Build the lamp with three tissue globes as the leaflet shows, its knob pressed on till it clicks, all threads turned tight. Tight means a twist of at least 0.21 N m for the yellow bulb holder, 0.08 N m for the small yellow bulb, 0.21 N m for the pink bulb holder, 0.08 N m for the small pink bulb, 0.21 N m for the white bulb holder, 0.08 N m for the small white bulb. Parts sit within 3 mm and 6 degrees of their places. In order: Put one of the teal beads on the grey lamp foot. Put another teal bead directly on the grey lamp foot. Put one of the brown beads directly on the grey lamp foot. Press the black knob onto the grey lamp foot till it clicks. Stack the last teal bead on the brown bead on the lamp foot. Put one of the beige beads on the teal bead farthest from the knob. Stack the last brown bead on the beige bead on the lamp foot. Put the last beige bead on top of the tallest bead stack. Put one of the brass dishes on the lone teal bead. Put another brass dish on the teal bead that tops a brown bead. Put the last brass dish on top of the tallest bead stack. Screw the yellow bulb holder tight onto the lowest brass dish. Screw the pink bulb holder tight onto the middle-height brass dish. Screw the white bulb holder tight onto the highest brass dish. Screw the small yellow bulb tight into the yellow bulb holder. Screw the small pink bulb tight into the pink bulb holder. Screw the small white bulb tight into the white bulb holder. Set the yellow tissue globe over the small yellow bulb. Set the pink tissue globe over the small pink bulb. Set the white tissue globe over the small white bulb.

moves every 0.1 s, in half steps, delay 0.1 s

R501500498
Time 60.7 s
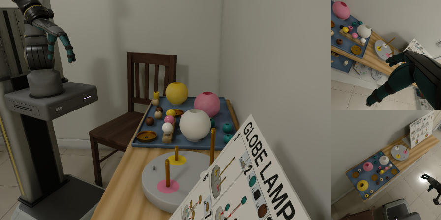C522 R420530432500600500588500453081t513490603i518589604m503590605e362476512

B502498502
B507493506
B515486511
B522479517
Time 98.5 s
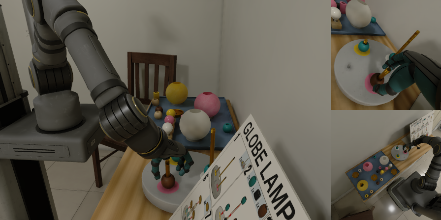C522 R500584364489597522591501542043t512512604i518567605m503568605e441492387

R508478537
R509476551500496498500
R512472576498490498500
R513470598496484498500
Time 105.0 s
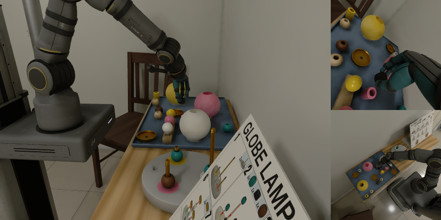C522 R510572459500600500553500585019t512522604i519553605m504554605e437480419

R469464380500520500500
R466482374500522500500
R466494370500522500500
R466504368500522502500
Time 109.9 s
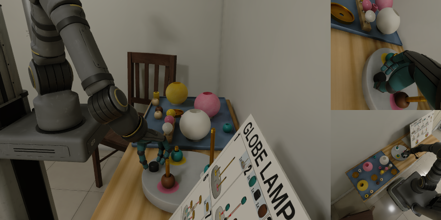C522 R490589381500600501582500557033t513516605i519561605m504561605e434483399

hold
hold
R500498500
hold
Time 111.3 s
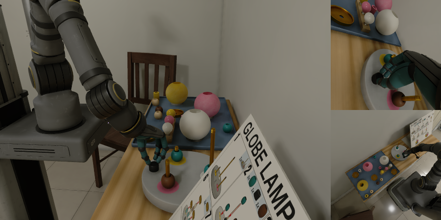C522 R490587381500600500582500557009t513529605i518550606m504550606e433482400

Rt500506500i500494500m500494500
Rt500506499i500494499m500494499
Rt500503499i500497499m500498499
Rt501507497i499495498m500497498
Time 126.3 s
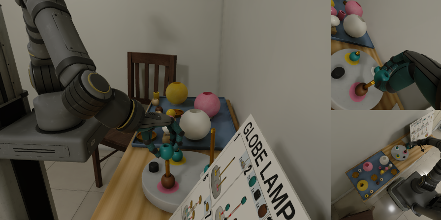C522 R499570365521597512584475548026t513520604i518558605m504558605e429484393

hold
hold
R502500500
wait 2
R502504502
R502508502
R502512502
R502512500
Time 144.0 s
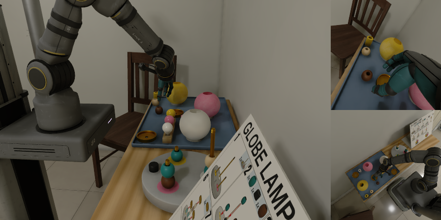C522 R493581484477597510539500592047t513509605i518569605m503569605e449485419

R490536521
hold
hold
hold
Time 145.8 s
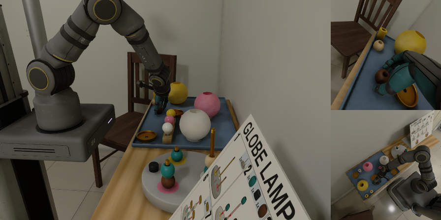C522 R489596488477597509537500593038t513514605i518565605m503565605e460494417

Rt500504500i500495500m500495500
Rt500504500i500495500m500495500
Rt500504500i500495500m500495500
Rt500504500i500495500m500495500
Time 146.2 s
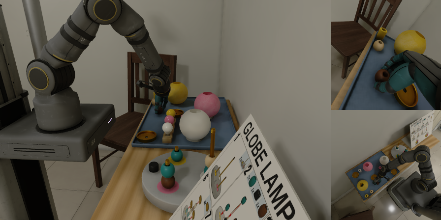C522 R489596488477597509537500593029t513518605i518560605m503560605e460494417

Rt500499500i500499500m500497500
Rt500506499i500496499m500499499
Rt501513497i500493498m500497499
Rt501519495i500490497m500496498
R500496498t501517495m500495498
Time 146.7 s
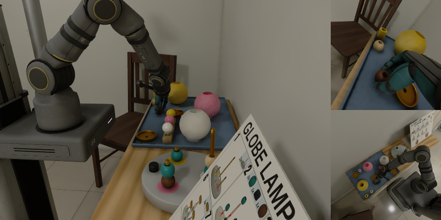C522 R489596488477597509537500593026t513519604i518557605m503558605e460494417

R504480496500502500500t501517496i499489497m501493498
R509464489500504500500
R515450471500510500500
R519444452500516500500
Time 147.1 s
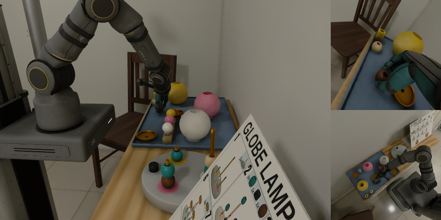C522 R490592487477597509538500592025t513520604i518557605m504558605e456490417

R526440426500524500500
R532438407500530500500
R534440395500534500500
R534444389500538502500
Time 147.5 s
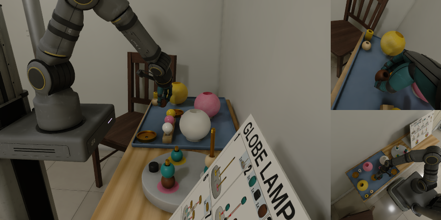C522 R495582474479597513552500585025t513520604i518557605m504558605e443482414

R536448387500540502500
R537452385500540500500
R535454385500542500500
R535456383500542500500
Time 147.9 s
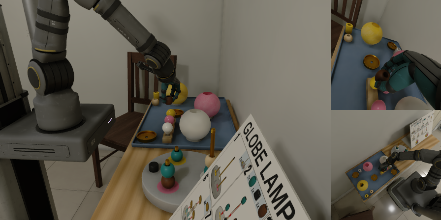C522 R500573457482597517569500572025t513520604i518557605m504558605e434479415

R535458385500544500500
R537458383500544500500
R535460383500544500500
R535462383498544502500
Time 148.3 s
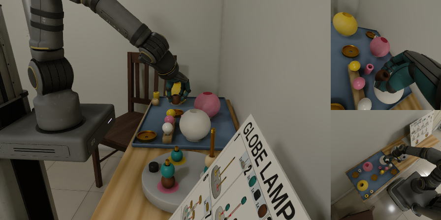C522 R508565433488597522588499548025t513520604i518557605m504558605e427477417

R535464383498542502500
R535466383500542500500
R535466381500542500500
R535468381500542500500
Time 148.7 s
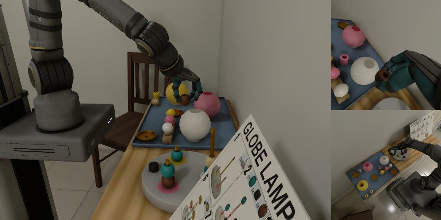C522 R513559415493597524596500527025t513520604i518557605m504558605e427477415

R535470379498540500500
R535474379498538500500
R535478383498534500500
R534484393500532500500
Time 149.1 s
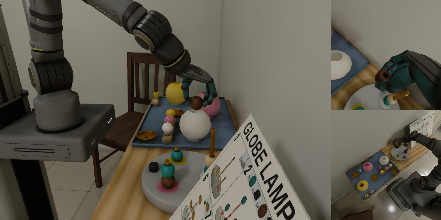C522 R520553394499597525600500502025t513520604i518557605m504558605e429478410

R528492410500526498500
R522502430500518498500
R513516453498512500500
R509526473498508500500t502517496m500494498
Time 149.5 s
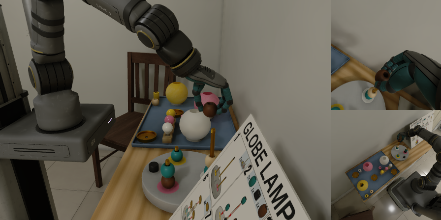C522 R525552377504597525599500485025t513520604i518557605m504558605e434481404

R503524488
hold
hold
hold
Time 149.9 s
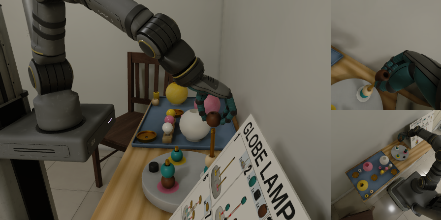C522 R526556373505597524598500482025t513520605i518557605m504558605e435482402

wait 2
R502504500
R504508500
R504512500
R502512500
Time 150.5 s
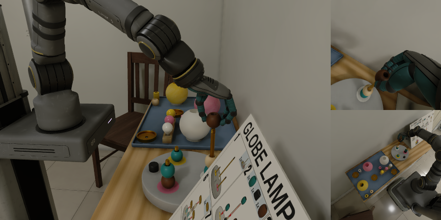C522 R526557373505597524598500482025t513520605i518557605m504558605e436483401

R500514500
R500518500
R500526500
R500536500
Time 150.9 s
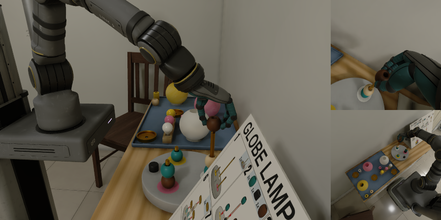C522 R526559373505597524598500482025t513520605i518557605m504558605e436483400

R500546500
R500554500
R500556500
R500554498
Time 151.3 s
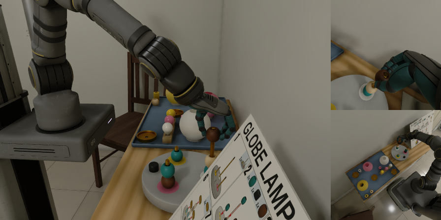C522 R526568374505597524598500482025t513520605i518557605m504558605e438485397

R500544498
R500532500
R500518500
hold
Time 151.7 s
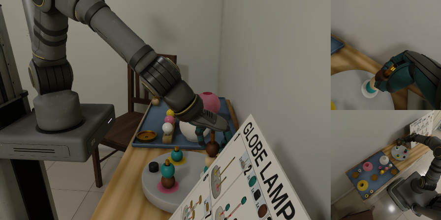C522 R526575373505597524598500482025t513520605i518557605m504558605e440487394

hold
hold
Rt501509498i500495499m500497499
Rt499500500i500499500m500499500
Rt500499500i500501500m500501500
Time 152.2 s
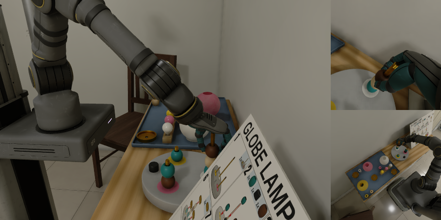C522 R526576373505597524598500482026t514519605i518557605m503558605e440488394

R502500500t500499500i500502500m500502500
Rt500499500i500502500m500503500
R500496498t500498500i500503500m500503500
R499478494t500492500i500508500m500508500
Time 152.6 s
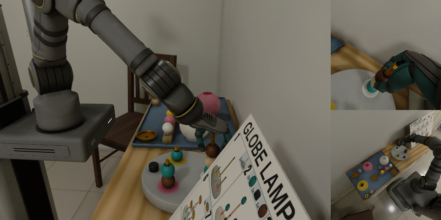C522 R526576373505597524598500482030t513517605i518559605m503560605e440488394

R499458490i500509500m500508500
R499440492t499494500
R500432498
R497436510
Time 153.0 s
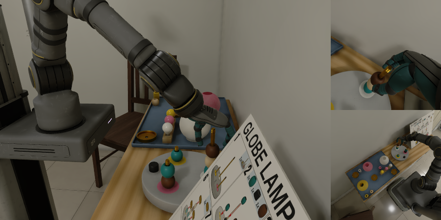C522 R526568372505597524598500482046t513510605i518568605m503568605e438485397

R494448521
R490460537
R486468553
R479476578500502502500
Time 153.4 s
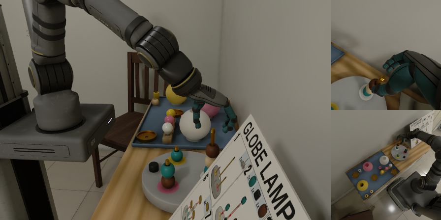C522 R525560375505597524598500482047t513509605i518569605m503569605e435482402

R475482600498506504500
R469490615497510508500
R468496623495512510500
R466502625495514510500
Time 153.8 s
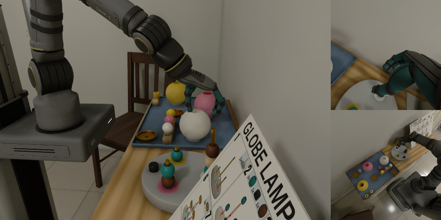C522 R520556394503597522597502478047t513509605i518569605m503569605e426477416

R466506627495514510500
R466510627497514510500
R468514627497514510500
R468516625497516512500
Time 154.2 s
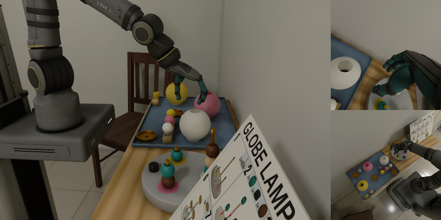C522 R514558417499598519595507469047t513509605i518569605m503569605e418475425

R468518623497516512500
R468520623497516512500
R468522623497516512500e511502513
R466526623497518512500
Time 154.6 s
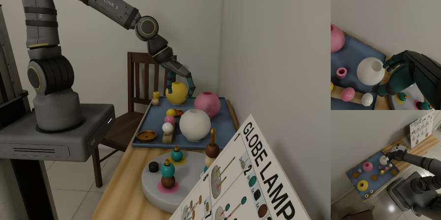C522 R508561437495598517592511461047t513509605i518569605m503569605e416475429

R468526623497518512500
R468526623499516510500
R470524624499516510500
R471528622499516510500
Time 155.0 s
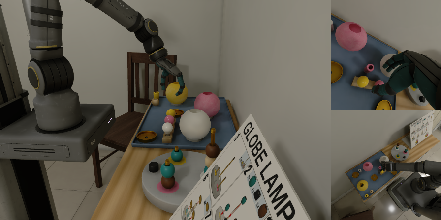C522 R501566462489598515585517451047t513509605i518569605m503569605e432477422

R469532621499516510500
R467536621499514510500
R465538621499514510500
R465540619499512508500
